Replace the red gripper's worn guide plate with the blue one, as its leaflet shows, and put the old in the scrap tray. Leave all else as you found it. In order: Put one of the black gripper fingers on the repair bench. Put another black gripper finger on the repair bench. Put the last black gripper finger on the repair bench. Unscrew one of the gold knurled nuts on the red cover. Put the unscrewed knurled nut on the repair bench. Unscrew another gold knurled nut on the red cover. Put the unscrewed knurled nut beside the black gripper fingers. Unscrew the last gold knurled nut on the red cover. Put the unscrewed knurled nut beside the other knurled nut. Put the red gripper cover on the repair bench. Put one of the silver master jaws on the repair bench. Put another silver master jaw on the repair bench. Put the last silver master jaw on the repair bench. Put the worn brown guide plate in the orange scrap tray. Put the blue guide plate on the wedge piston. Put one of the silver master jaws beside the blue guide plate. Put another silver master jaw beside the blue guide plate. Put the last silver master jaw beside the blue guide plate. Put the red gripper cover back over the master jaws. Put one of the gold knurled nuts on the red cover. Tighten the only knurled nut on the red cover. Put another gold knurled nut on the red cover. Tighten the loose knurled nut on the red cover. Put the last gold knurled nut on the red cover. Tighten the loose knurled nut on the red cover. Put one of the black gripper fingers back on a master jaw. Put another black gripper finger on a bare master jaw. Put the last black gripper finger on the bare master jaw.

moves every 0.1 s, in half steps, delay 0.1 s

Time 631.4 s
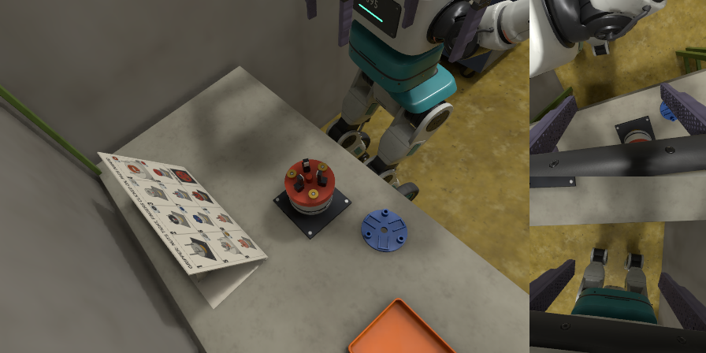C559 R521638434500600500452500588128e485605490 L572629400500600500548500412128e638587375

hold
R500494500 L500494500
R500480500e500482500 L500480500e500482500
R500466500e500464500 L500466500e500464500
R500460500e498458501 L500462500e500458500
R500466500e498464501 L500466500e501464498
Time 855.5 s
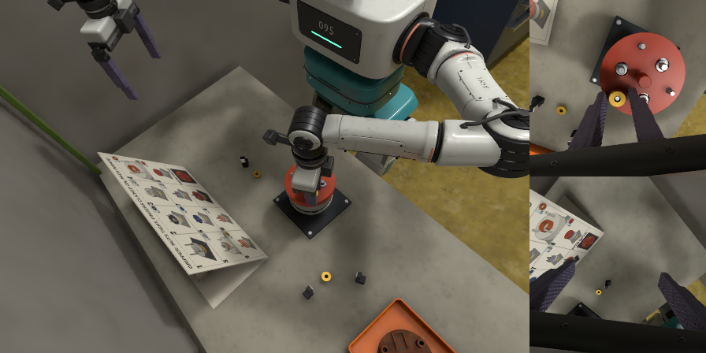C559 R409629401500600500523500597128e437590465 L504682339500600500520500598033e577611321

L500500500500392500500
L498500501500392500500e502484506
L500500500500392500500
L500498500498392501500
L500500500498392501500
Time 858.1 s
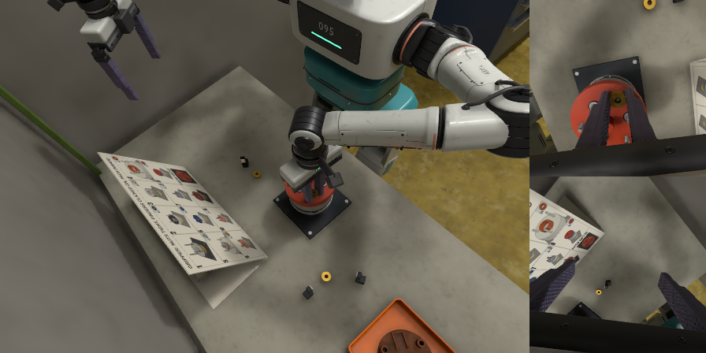C559 R409629401500600500523500597128e437590465 L504682339500600500414500449023e577603324

L501500502500610500500
L502500501500608500500e501512496
L502500501500608500500
L502500501500610500500
L502500501500610500500
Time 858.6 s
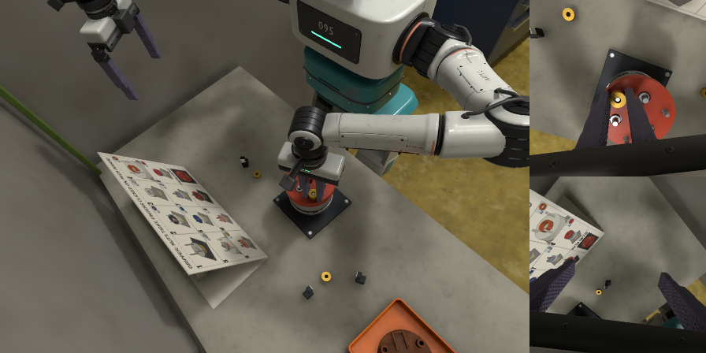C559 R408629401500600500523500597128e437590465 L504682339500600500413500549023e577607322

L502500501500608500500e499508498
L502500501500608500500
L502500501500610500500
L502500501500610500500
L502500501500608500500e499508498
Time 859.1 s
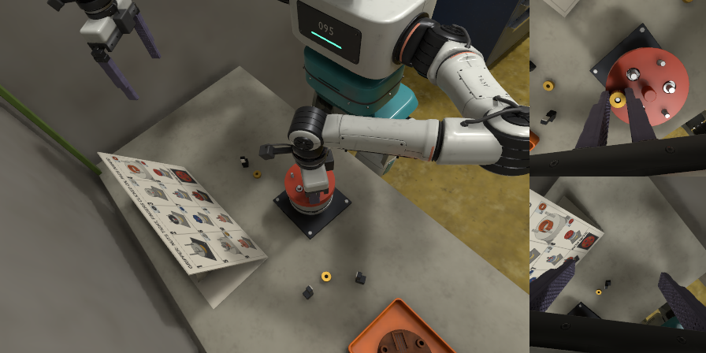C559 R408629401500600500523500597128e437590465 L504682339500600500487500599023e577611321

L502500499500608500500
L502500499500610500500
L502500499500608500500e499508498
L502500499500608500500
L502500499500608500500
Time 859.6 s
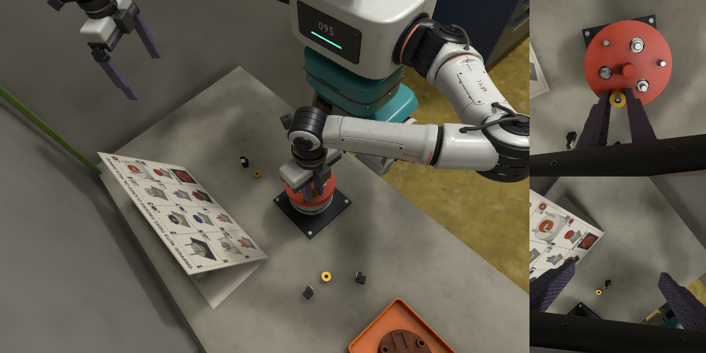C559 R408629401500600500523500597128e437591465 L504682339500600500585500552023e577614320

L502500499500608500500e499508498
L502500499500608500500
L502500499500608500500
L502500499500608500500e499506498
L500500500500608500500
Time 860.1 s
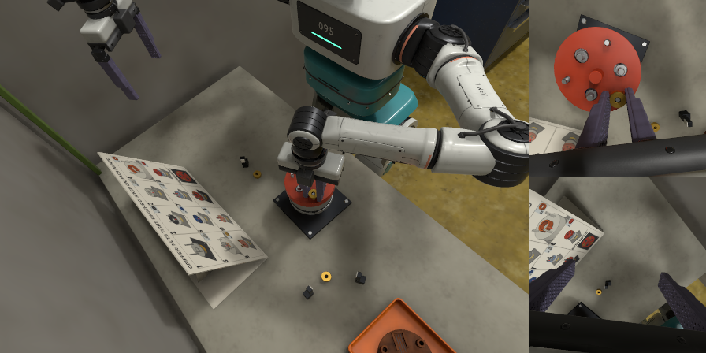C559 R408629401500600500523500597128e437591465 L504682339500600500592500462023e577617320

L500500500500608500500
L500500500500608500500
L500500500500606500500e502502499
L500500500500572500500
hold
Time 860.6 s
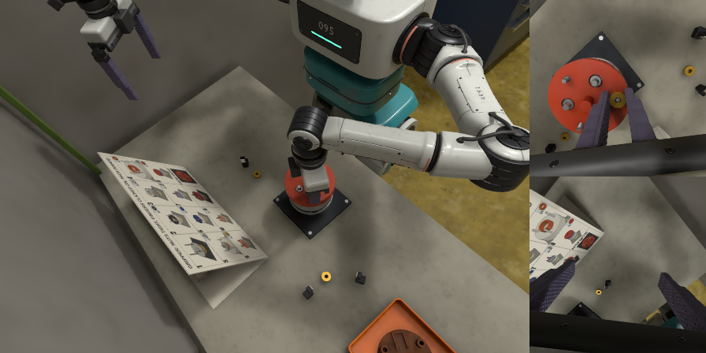C559 R409629401500600500523500597128e437590465 L504682339500600500514500401023e576618319

L500500500500504500500
hold
L500500500500500500514
L500500500500500500510
hold
hold
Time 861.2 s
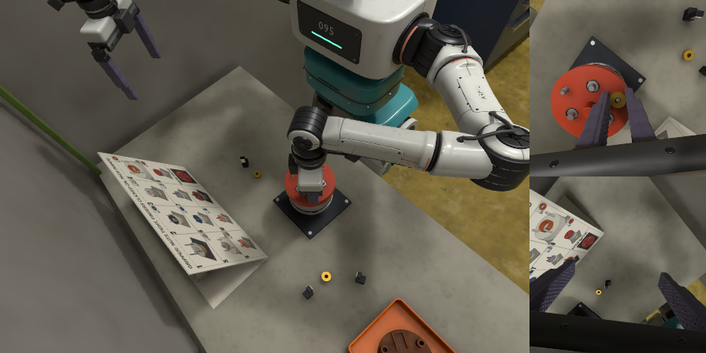C559 R409629401500600500523500597128e437590465 L504682339500600500492500400027e576618319

L500500500500496500500
L500500500500462500500
L500500500500420500500
L500500500500398500500
L500500500500392500500e501490502
